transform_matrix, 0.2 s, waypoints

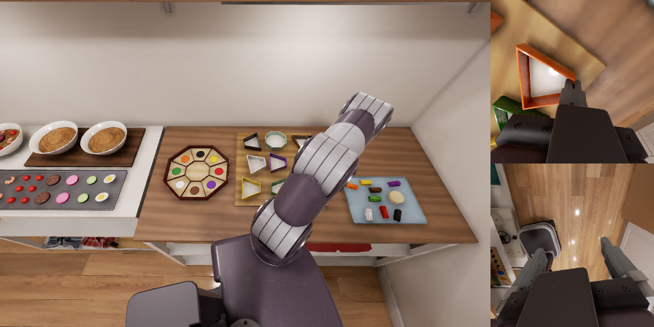R 381 -445 252, 0 0 -100, 0 -100 0, 94. L 322 376 35, 0 0 -100, 22 -98 0, 2. Base. Head 78 56. Camera -43 70 845, 11 55 -83, 98 -21 0
right matrix: 1.000 0.000 -0.002 0.381 0.000 -1.000 0.000 -0.445 -0.002 0.000 -1.000 0.252; gripper: 0.094
left matrix: 0.975 0.221 0.003 0.322 0.221 -0.975 -0.001 0.376 0.003 0.001 -1.000 0.035; gripper: 0.002
base: 0.000 0.000 0.000
head: 1.362 0.977

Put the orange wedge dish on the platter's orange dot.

left matrix: 0.975 0.222 0.005 0.323 0.222 -0.975 0.001 0.376 0.006 0.000 -1.000 0.036; gripper: 0.000
head: 1.359 0.977
